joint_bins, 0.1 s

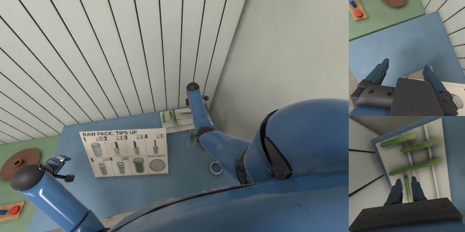R joints 17 32 65 -7 -93 -89, 611 -407 73, 5 -14 -99, -94 32 -9, 26. L joints 24 1 127 0 -98 19, 472 390 188, 45 20 -87, 64 -75 16, 94. Torso joints 753. Base. Camera 98 -30 830, 54 -24 -80, -41 -91 0

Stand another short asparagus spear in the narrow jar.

131 137 111 136 128 129 71 128 128 128 128 128 128 255 128 128 128 128
